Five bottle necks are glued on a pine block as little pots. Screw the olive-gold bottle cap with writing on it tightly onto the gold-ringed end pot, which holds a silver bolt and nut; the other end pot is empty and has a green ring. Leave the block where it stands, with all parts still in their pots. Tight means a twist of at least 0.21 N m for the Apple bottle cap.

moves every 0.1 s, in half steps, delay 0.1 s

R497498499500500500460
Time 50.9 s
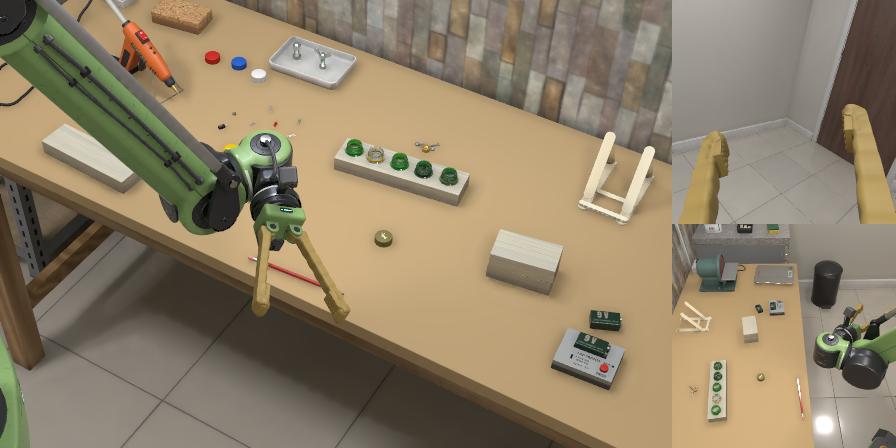C545 R491772480523507403411461476096e402666500

R501500513502498503460
R511506536504496507460
R520516563515482517500
R529528585530464526462
R527528589543452527500
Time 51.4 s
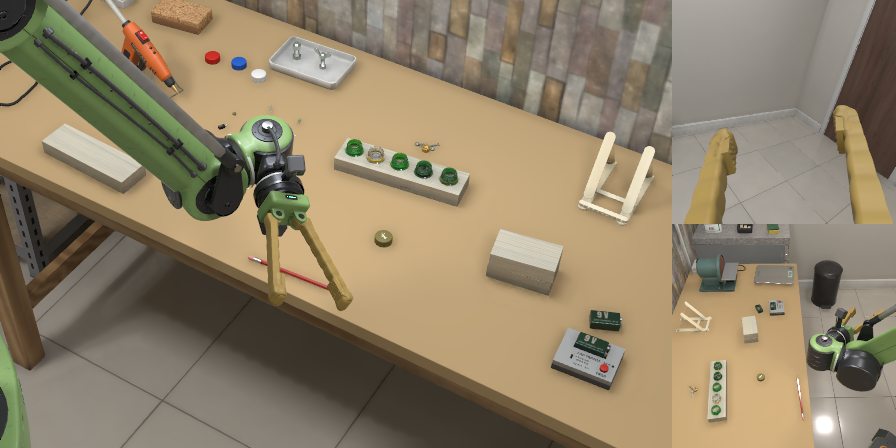C545 R495775489530517406417456466078e401666501

R526528583550444523500
R522526573557442519500
R519526568565446514500
R519528568574452508500
R518528571579460505500
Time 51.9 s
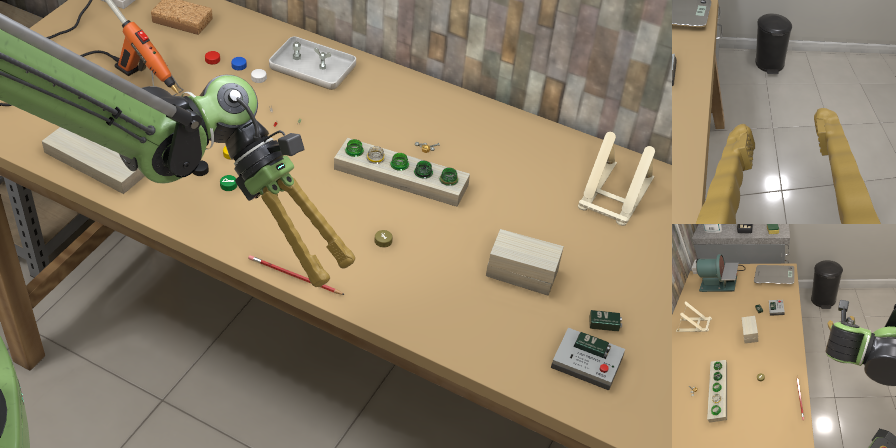C545 R502783510559561447452474416052e376657486

R517526577583470500500
R521530583582478499500
R524536596578484504500
R529544607566484511500
R532554612537478515500
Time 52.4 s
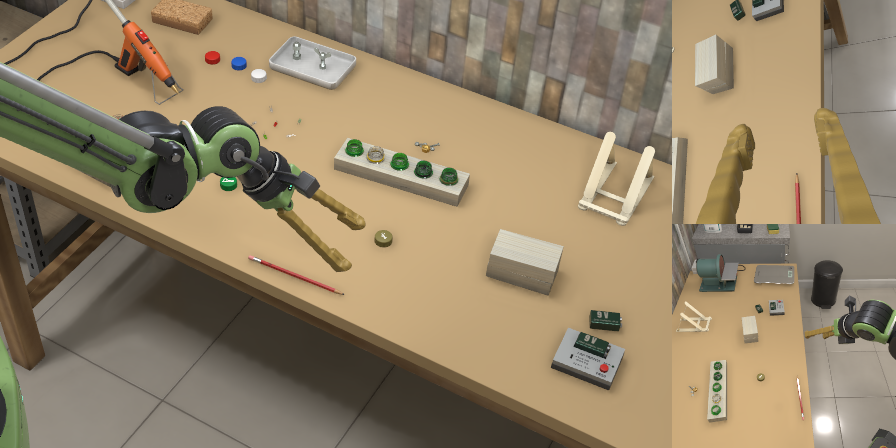C545 R507793532562578511471535411052e367656477

R528558610508470516500
R527562604485466528500
R522562592472468539500
R517560581468470543500
R513556570470474542500
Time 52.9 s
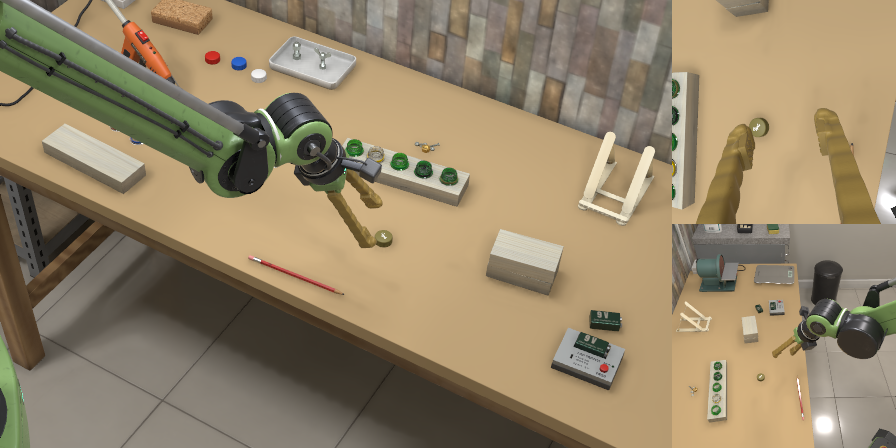C545 R515809559537591520486526405052e393661492

R512552561473476540500
R512552556476478536500
R512550549480482529500
R510546543487486520500
R506536532493490511500
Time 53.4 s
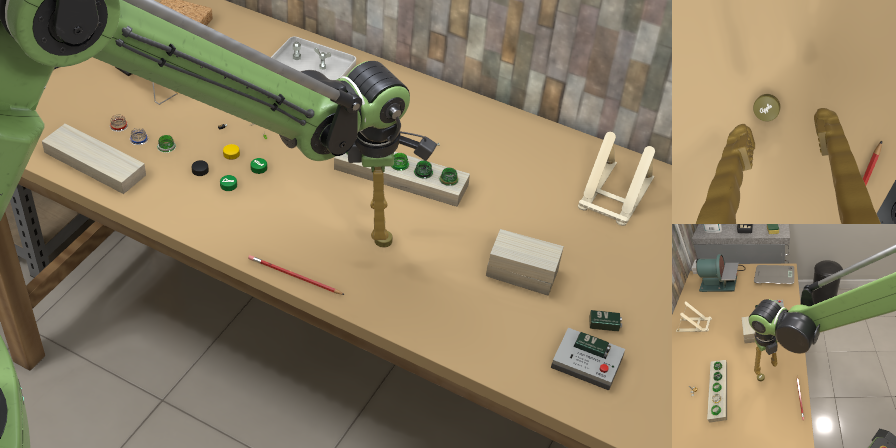C545 R519823574504600502501502400052e417676510

R504528521498494504500
R502514511
R500504504500498500500
hold
hold
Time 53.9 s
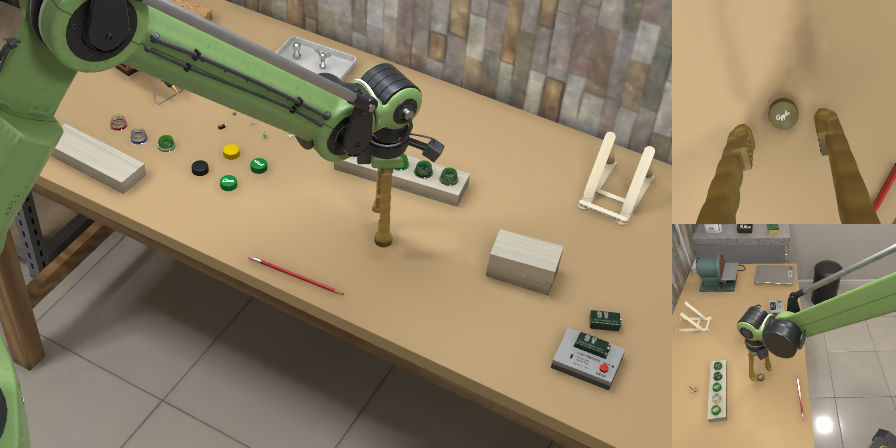C545 R520829578500600500506500400052e424682516

hold
hold
R498496501
R497494499
hold
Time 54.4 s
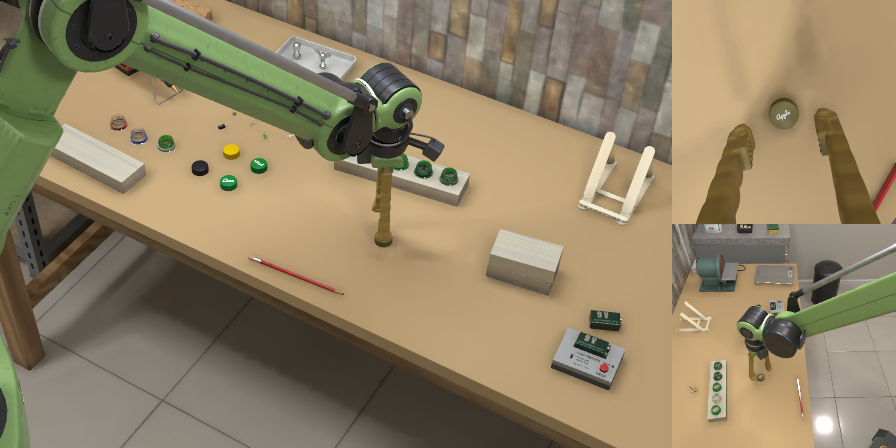C545 R520829578500600500506500400052e424682516

hold
hold
R503510501500498500494
R506522501500496500500
R504532500500496500500
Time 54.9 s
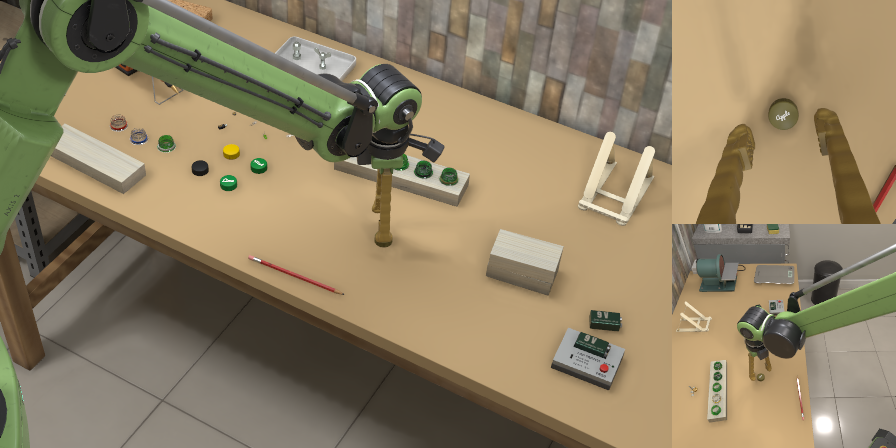C545 R520830578500600500506500400050e424682516

R502532499
R499526498
R500518500
hold
hold
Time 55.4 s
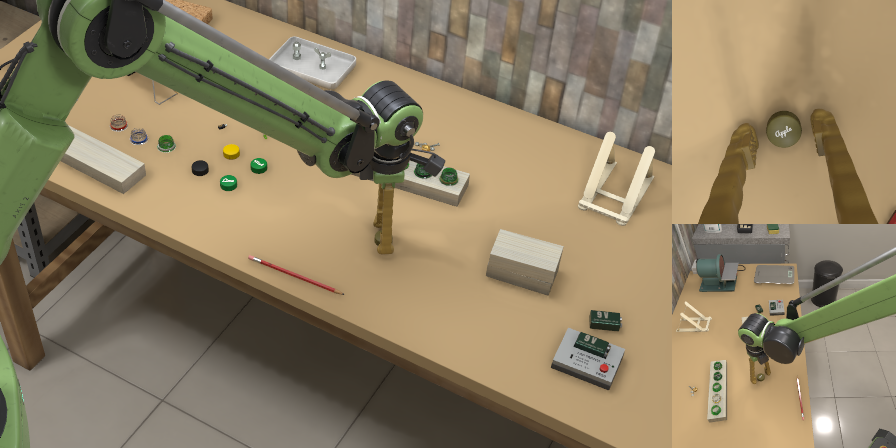C545 R521837578500600500508500400046e428686518

R497498499500498500460
R497498499500498500460
R498498501500500500460
hold
R497498499502500499460
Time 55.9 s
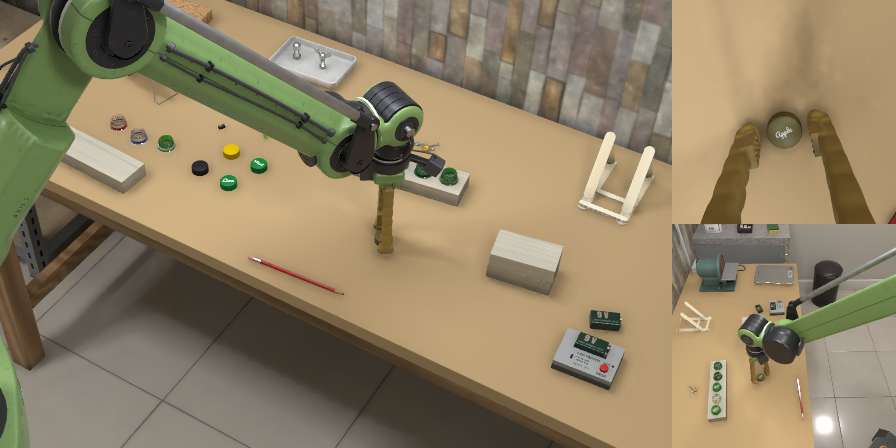C545 R521837578500600500508500400036e428686519

hold
R499498498500500500500
R500498500
hold
hold
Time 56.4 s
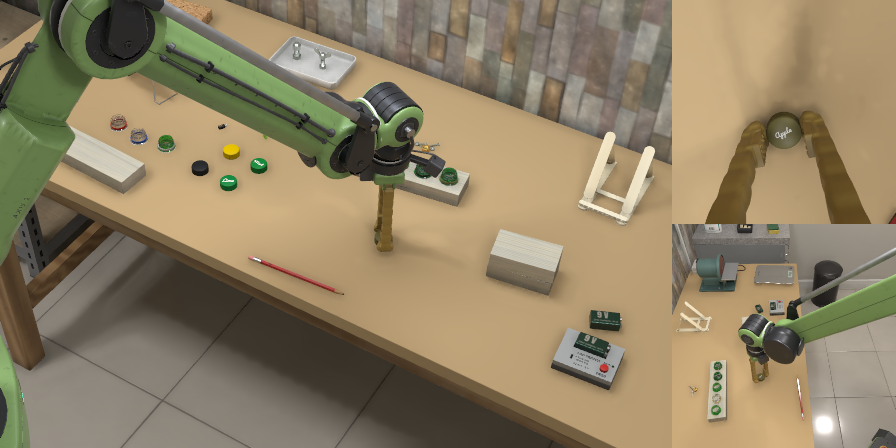C545 R521837578500600500508500400028e428686518

R498478501
R499454503
R505426508501494494500
R513414518502490487500
R530416540502484480500
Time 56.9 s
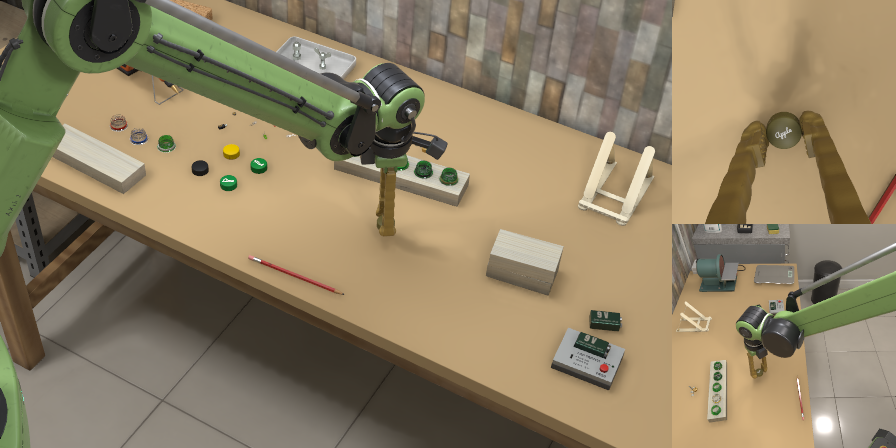C545 R522827579502600501511500401028e425683516

R547434565504480476500
R560464581507478477500
R562490584506480480500
R555512577504484488500
R544524562501490494500
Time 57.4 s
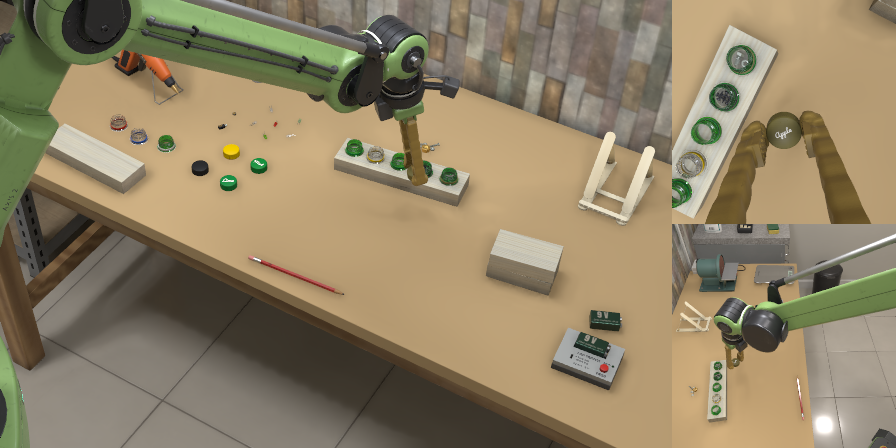C545 R535816597519598505528500404028e422682519

R529524543
R517520527502498499500
R507510512502498499500
hold
hold
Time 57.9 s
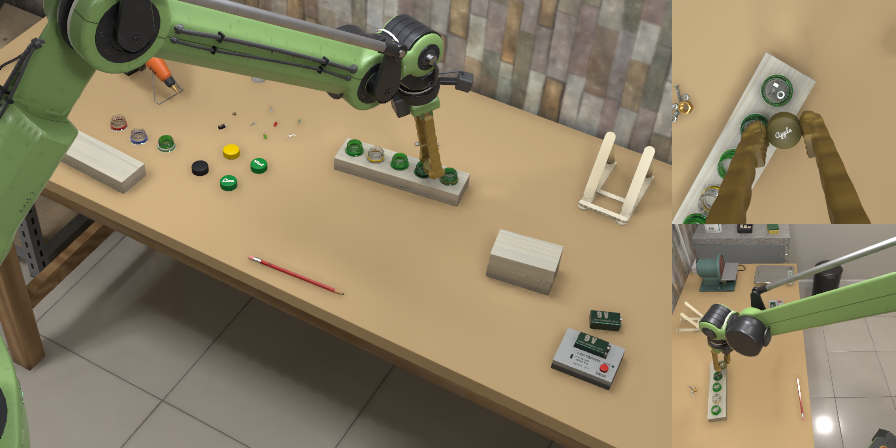C545 R542821605520598507531500405028e428690526

hold
R510502505
R522508510
R528514511
R521514508
R516512507
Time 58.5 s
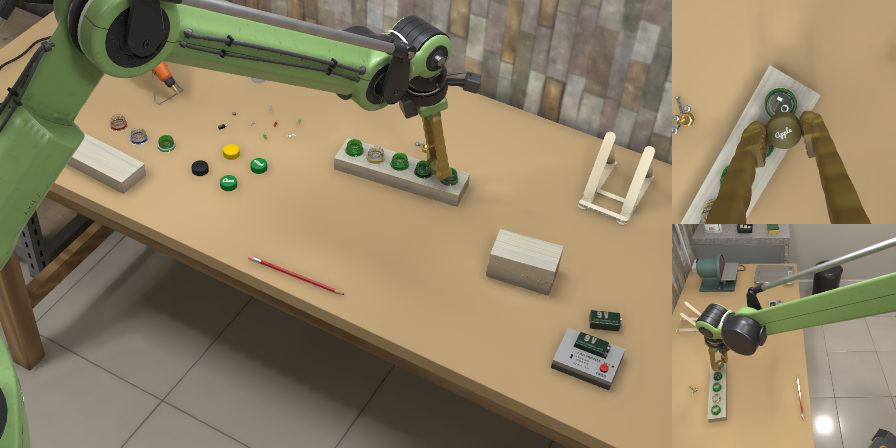C545 R546823607519598506531500405028e431693528

R512508504
R509502504
R507500503
R507500503
R506498501499500503500
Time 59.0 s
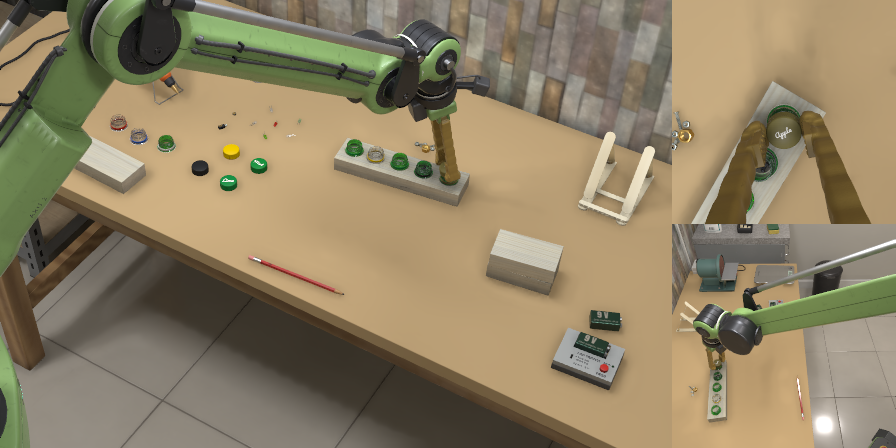C545 R549825608520598507531500405028e434697529

R503498501496500509500
R503500501495500515500
R501502502494500518500
R500502500494500520500
R499504498494500518500
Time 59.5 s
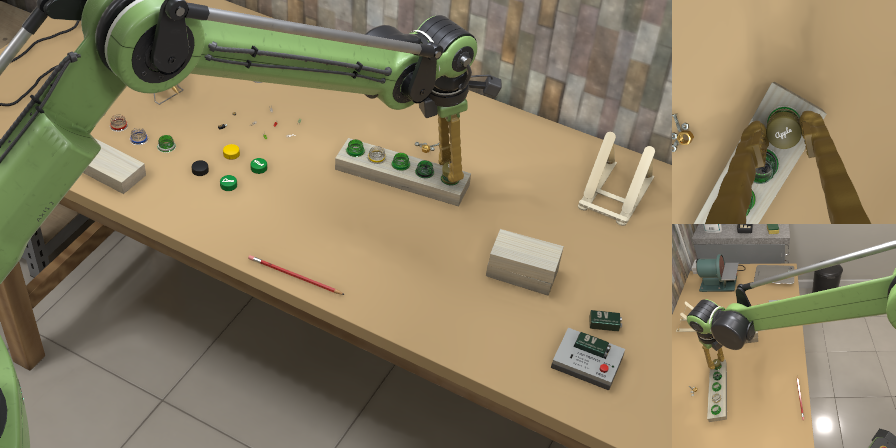C545 R550826609510599504531500405028e438702531

R499504498496500512500
R497504499497500507500
R496504500
hold
R496500500
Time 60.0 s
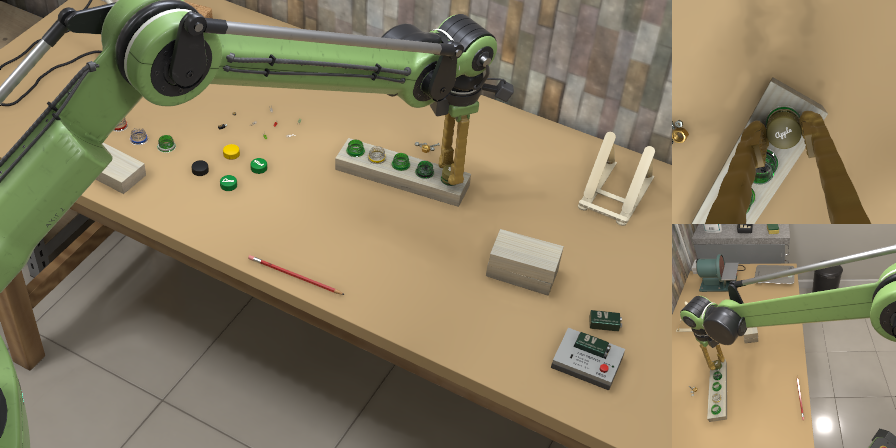C545 R550827608500600500531500405028e442707532

hold
hold
hold
R497500499500524500500
R497502499500550500500
R498502501500572500500
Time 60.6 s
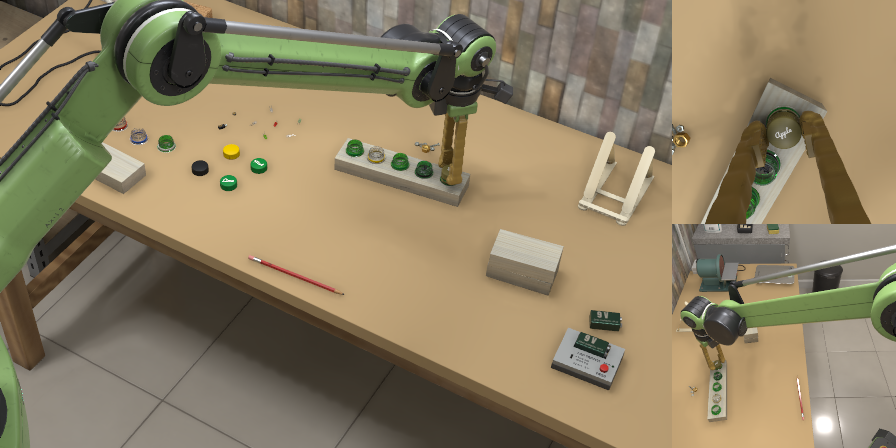C545 R550827608500600500520500402028e442707532

R498504501500588500500
R498504501500596500500
R498504501500598500500
R498504501500598500500
R498504501500598500500
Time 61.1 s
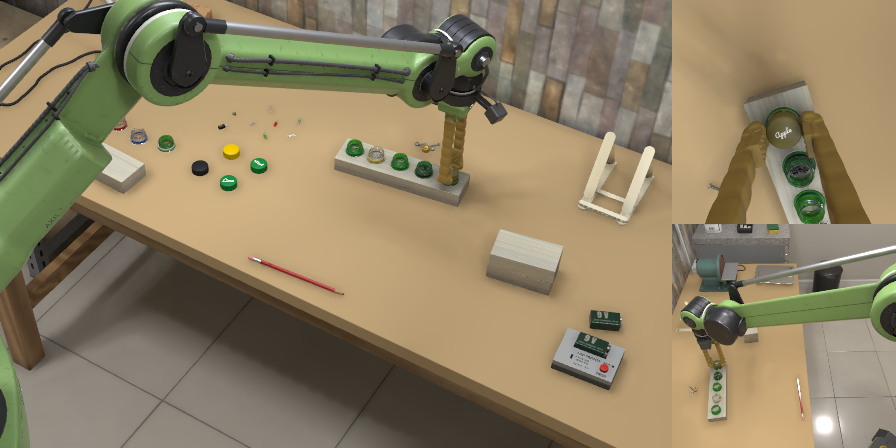C545 R550828608500600500444500417028e442707532

R498504501502598499500
R498504501502598499500
R498504501500600500500
R498504501500600500500
R498504501500598500500
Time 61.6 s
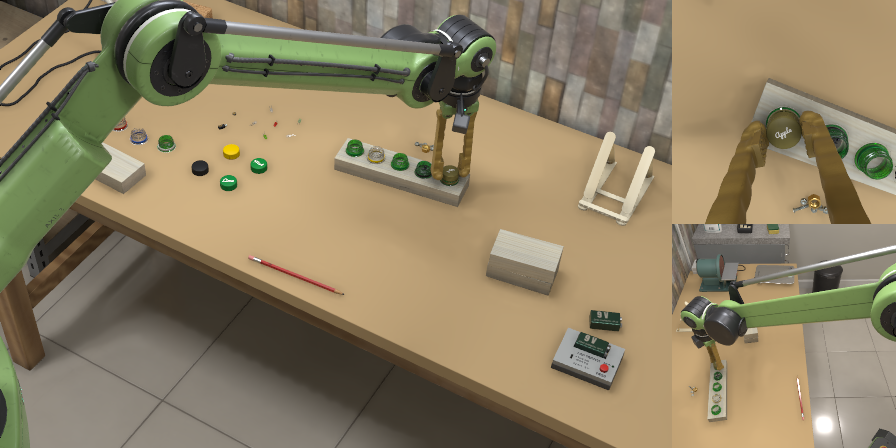C545 R550828608500600500400500491028e442707532

R498504501500598500500
R498504501500598500500
R498504501502598499500
R498504501502598499500
R498504501500598500500
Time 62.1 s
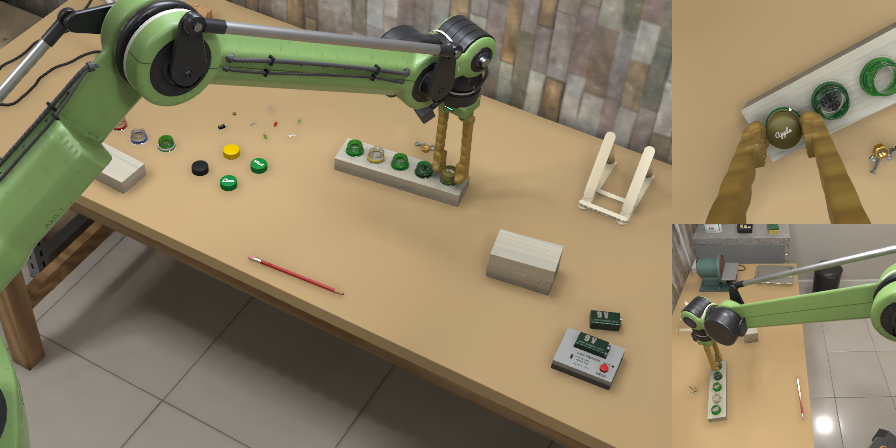C545 R550828608500600500430500571028e442707532

R498504501500598500500
R498504501500600500500
R498504501500600500500
R498504501500598500500
R498504501502598499500
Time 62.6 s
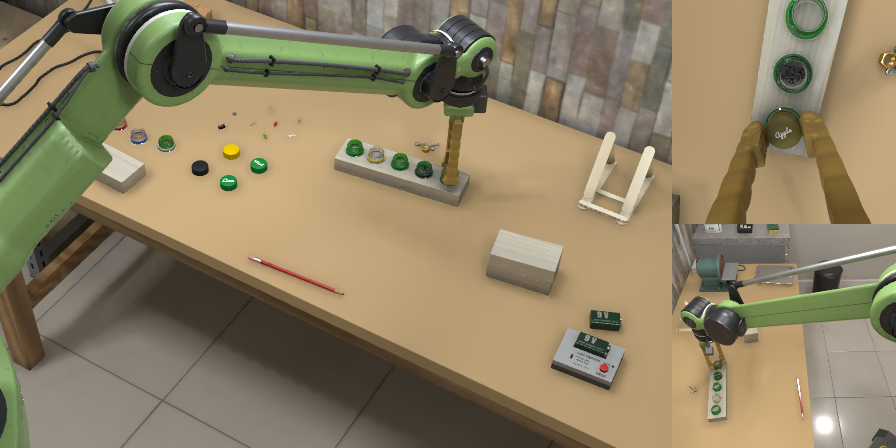C545 R550828608500600500511500599028e442707533

R498504501502598499500
R498502501500598500500
R498500501500596500500
R498500501500586500500
R498498501500572500510
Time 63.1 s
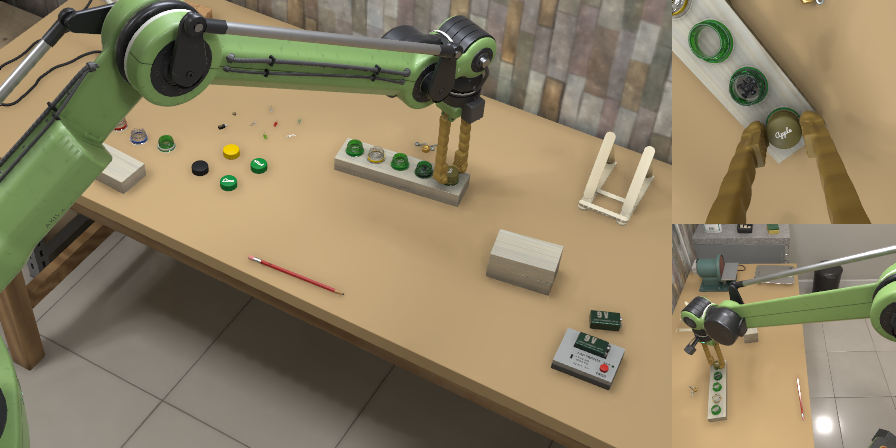C545 R550828608500600500583500556028e442707532

R498496501500542500500
hold
hold
hold
hold
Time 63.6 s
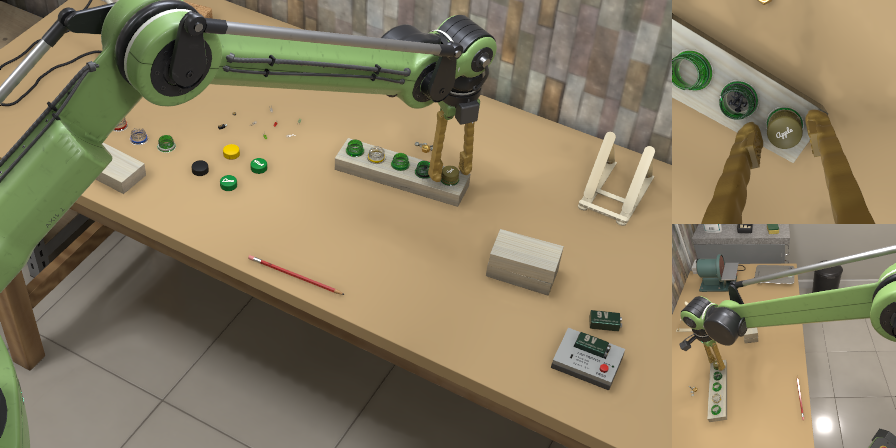C545 R550828608500600500594500534038e442707532

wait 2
R500488500499486498500
R499480498499466498500
R497484499500438500500
R497494499500416500500
R500498500500406500500
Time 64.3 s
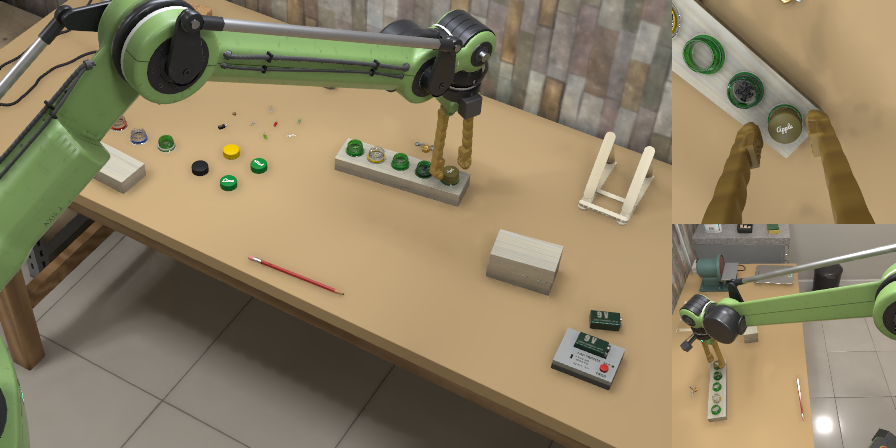C545 R550825608500600500583500556038e441706532

R498496501500404500500
R500498500500404500500
R498498501500404500500
R497498499500404500500
R497498499500402500500
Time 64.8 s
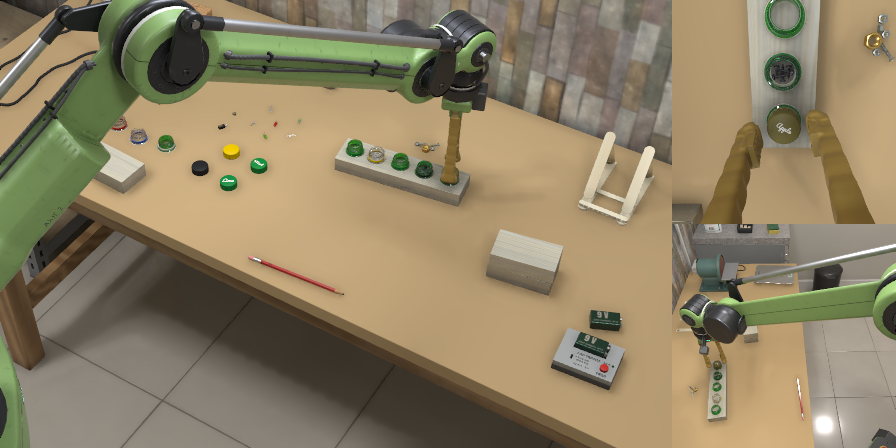C545 R550825608500600500511500599038e441706532

R500498500500402500500
R500496500500404500500
R498498501500404500500
R497498499499404498500
R497498499499404498500
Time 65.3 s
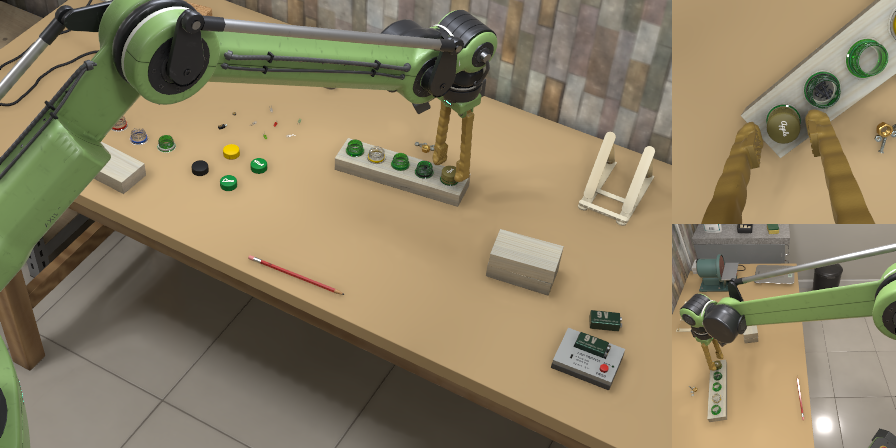C545 R550825608500600500431500572038e441706532

R497496499500404500500
R500496500500402500500
R500498500500402500500
R498498501500404500500
R497498499500404500500
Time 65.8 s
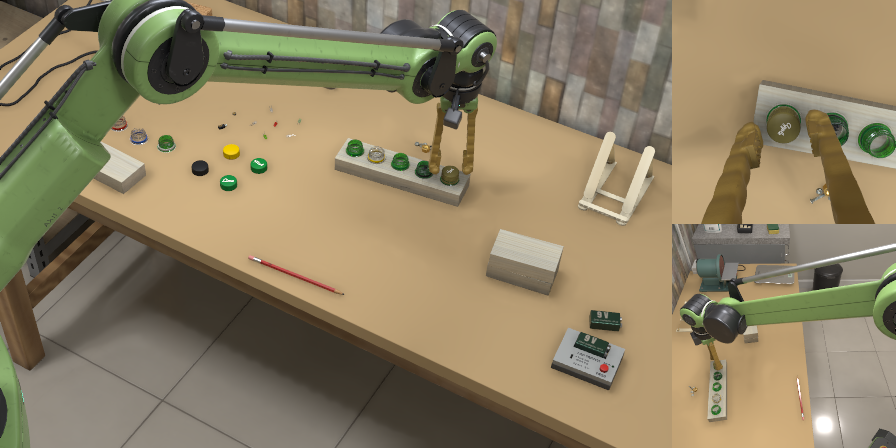C545 R550825608500600500400500492038e441706532

R499496498499404498500
R499496498499404498500
R498498501500404500500
R498498501500404500500
R500498500500404500500
